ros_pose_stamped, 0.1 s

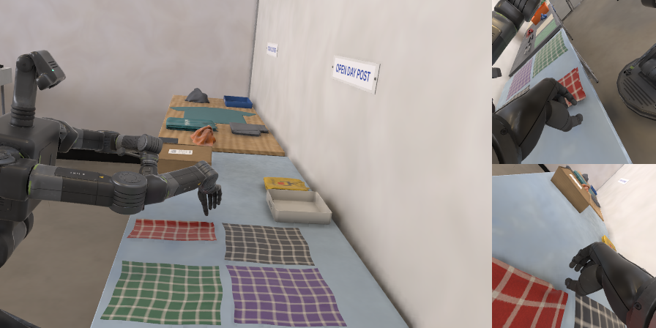R 614 158 50, 15 15 -98, 9 98 17, 23, tips 15 28 124, 21 65 125, 4 66 125, -12 66 122, -28 68 109. L 386 171 51, 0 0 -100, -5 100 0, 11, tips 15 -28 125, 15 -65 126, 6 -44 74, -10 -40 66, -21 -39 59. Base. Camera 522 -1368 674, 14 95 -28, 99 -11 10
right_pose: {position: {x: 0.6143, y: 0.1581, z: 0.0500}, orientation: {x: 0.053, y: 0.993, z: 0.082, w: 0.073}}
right_gripper: {position: 0.0227}
right_thumb: {thumb_x: 0.0151, thumb_y: 0.0278, thumb_z: 0.1243}
right_index: {index_x: 0.0206, index_y: 0.0654, index_z: 0.1249}
right_middle: {middle_x: 0.0039, middle_y: 0.0656, middle_z: 0.1251}
right_ring: {ring_x: -0.0122, ring_y: 0.0655, ring_z: 0.1216}
right_little: {little_x: -0.0279, little_y: 0.0678, little_z: 0.1090}
left_pose: {position: {x: 0.3858, y: 0.1710, z: 0.0513}, orientation: {x: -0.027, y: 1.000, z: -0.001, w: 0.001}}
left_gripper: {position: 0.0111}
left_thumb: {thumb_x: 0.0148, thumb_y: -0.0283, thumb_z: 0.1246}
left_index: {index_x: 0.0149, index_y: -0.0653, index_z: 0.1256}
left_middle: {middle_x: 0.0064, middle_y: -0.0435, middle_z: 0.0741}
left_ring: {ring_x: -0.0096, ring_y: -0.0401, ring_z: 0.0659}
left_little: {little_x: -0.0214, little_y: -0.0387, little_z: 0.0594}
base: {forward: 0.0000, left: 0.0000, turn_left: 0.000}

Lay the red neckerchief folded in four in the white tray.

right_pose: {position: {x: 0.6114, y: 0.1560, z: 0.0607}, orientation: {x: 0.062, y: 0.992, z: 0.082, w: 0.073}}
right_gripper: {position: 0.0226}
right_thumb: {thumb_x: 0.0154, thumb_y: 0.0272, thumb_z: 0.1244}
right_index: {index_x: 0.0206, index_y: 0.0653, index_z: 0.1249}
right_middle: {middle_x: 0.0039, middle_y: 0.0655, middle_z: 0.1251}
right_ring: {ring_x: -0.0122, ring_y: 0.0657, ring_z: 0.1217}
right_little: {little_x: -0.0274, little_y: 0.0676, little_z: 0.1095}
left_pose: {position: {x: 0.3887, y: 0.1708, z: 0.0621}, orientation: {x: -0.036, y: 0.999, z: -0.001, w: 0.000}}
left_gripper: {position: 0.0113}
left_thumb: {thumb_x: 0.0150, thumb_y: -0.0275, thumb_z: 0.1243}
left_index: {index_x: 0.0146, index_y: -0.0657, index_z: 0.1255}
left_middle: {middle_x: 0.0063, middle_y: -0.0436, middle_z: 0.0739}
left_ring: {ring_x: -0.0097, ring_y: -0.0400, ring_z: 0.0659}
left_little: {little_x: -0.0207, little_y: -0.0387, little_z: 0.0587}
base: {forward: -0.0001, left: 0.0000, turn_left: 0.000}
